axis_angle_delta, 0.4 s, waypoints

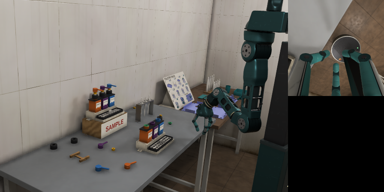R 352 -54 61, 0 0 -100, -93 -36 0, 40, tips 0 -28 153, 24 14 153, -25 14 153. Base. Camera -581 1284 702, 71 -65 -28, -66 -75 6

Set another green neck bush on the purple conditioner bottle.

position: 0.1 0.1 0.0; rotation: -0.90 0.44 0.02 0.1; gripper: 4.0; thumb: 0.0 0.0 0.0; index: 0.0 0.0 0.0; middle: 0.0 0.0 0.0
base: 0.3 0.0 -1.7
